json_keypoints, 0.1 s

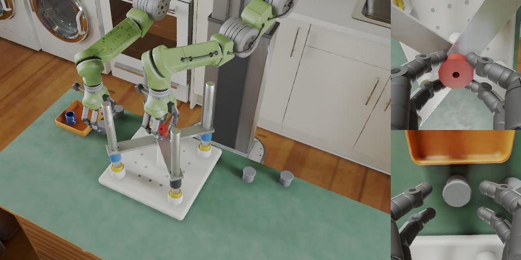R 522 -276 63, 0 0 -100, -100 0 0, 55, tips 18 -35 146, 18 36 146, -18 36 146, -18 -36 147. L 565 -2 194, 1 0 -100, -97 22 -1, 20, tips 18 18 145, 18 -18 146, -18 -18 146, -18 19 145. Base. Camera 1264 419 1081, -62 -27 -74, -44 90 4
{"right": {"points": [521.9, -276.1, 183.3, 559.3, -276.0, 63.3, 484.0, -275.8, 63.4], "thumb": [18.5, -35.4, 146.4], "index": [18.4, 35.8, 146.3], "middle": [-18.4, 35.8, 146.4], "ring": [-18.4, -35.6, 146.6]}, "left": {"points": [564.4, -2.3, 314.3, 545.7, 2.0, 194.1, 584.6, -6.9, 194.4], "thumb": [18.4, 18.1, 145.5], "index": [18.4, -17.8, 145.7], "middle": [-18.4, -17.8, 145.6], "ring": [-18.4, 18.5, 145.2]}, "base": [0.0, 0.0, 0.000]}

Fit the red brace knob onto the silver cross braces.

{"right": {"points": [521.7, -275.9, 183.5, 559.3, -275.7, 63.5, 483.6, -275.6, 63.6], "thumb": [18.5, -35.6, 146.4], "index": [18.4, 36.1, 146.3], "middle": [-18.4, 36.4, 146.4], "ring": [-18.4, -35.4, 146.6]}, "left": {"points": [564.5, -1.9, 313.6, 554.4, 4.5, 193.6, 575.3, -8.6, 193.7], "thumb": [17.6, 9.6, 142.6], "index": [19.4, -3.8, 140.2], "middle": [-17.4, -3.8, 140.1], "ring": [-17.4, 6.0, 140.7]}, "base": [-0.1, 0.0, 0.000]}
